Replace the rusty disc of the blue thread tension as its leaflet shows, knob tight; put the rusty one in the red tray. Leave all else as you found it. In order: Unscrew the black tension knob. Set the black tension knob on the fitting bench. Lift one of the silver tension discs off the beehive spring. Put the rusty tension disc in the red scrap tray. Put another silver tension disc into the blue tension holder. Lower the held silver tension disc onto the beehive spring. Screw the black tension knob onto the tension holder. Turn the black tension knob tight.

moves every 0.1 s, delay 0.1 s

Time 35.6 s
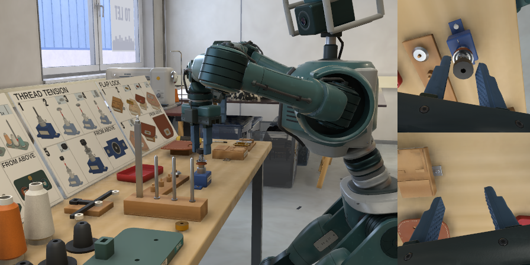C510 R517550604500600500487500401055e543498674 L500563549500600500558500418035e510504474

L500500500500554500500
L500500500501554500500
L500500500501555500500e499506498
L500500500501555500500
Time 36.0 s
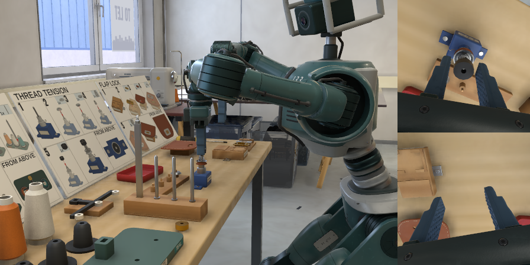C510 R517550604500600500487500401055e543498674 L500563549500600500480501402035e509508474

L500500500500555500500
L499500500500554500500
L500500500501555500500e499505500
L500500500501555500500
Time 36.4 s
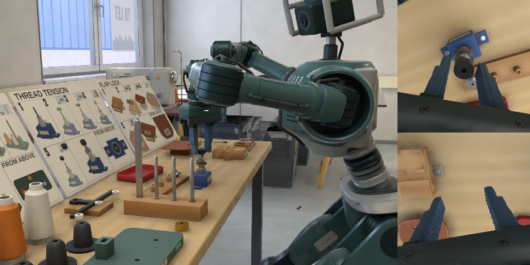C510 R517550604500600500487500401055e543498674 L500563549501600500414500449035e509511474

L500500500501555501500
L500500500501554500500
L500500500500554500500e499503500
L500501500500555500500
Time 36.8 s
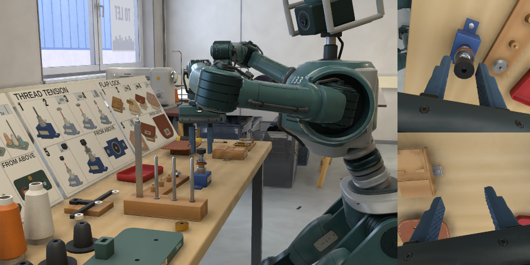C510 R517550604500600500487500401055e543498674 L500563549501600500405501530035e508514474

L500500500501555500500
L500500500501554500500
L500500500501554501500e500503499
L500500500501555501500
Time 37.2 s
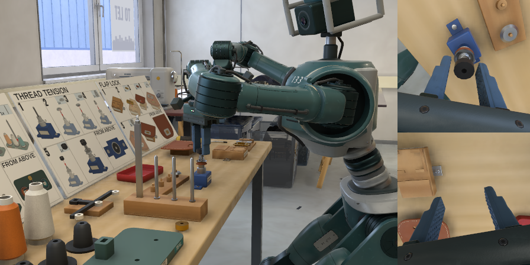C510 R517550604500600500487500401055e543498674 L500563549500600500458500591035e508517474

L500500500500555500500
L500500500500554500500
L500500500501555500500e500503499
L500500500501556500500
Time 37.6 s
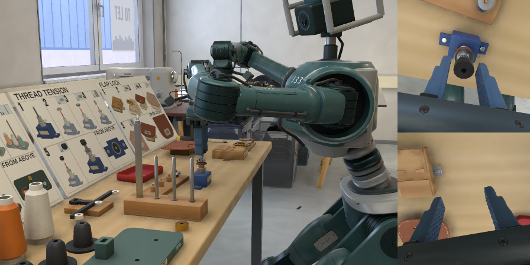C510 R517550604500600500487500401055e543498674 L500563549500600500539500592035e507519475

L500500500500554500500
L500500500500555500500
L500500500501542500500e500502500
L500500500501520500500
